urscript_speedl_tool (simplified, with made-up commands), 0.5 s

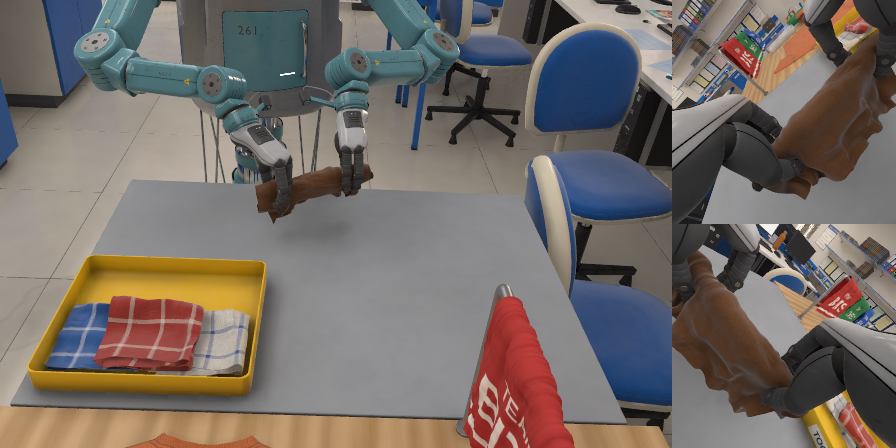R -74 592 945, 15 98 -14, 64 -20 -74, 15, tips 18 23 125, 23 53 126, 4 53 126. L 52 593 1008, 3 98 -19, -17 19 97, 6, tips 16 -32 124, 21 -57 126, 4 -50 125. Base. Camera 685, 3 56 83, 100 -5 0

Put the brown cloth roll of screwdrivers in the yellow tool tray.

right: speedl(in_tool([-0.020, 0.007, -0.017, -0.10, -0.03, 0.04]), a=5)
right: rq_move(255)
right: set_thumb([0.000, 0.000, 0.000])
right: set_index([0.000, 0.000, 0.000])
right: set_middle([0.000, 0.000, 0.000])
left: speedl(in_tool([0.014, -0.023, -0.014, 0.11, -0.02, 0.06]), a=5)
left: rq_move(255)
left: set_thumb([0.000, 0.000, 0.000])
left: set_index([0.000, 0.000, 0.000])
left: set_middle([0.000, 0.000, 0.000])
set_base([0.000, 0.000, 0.000])
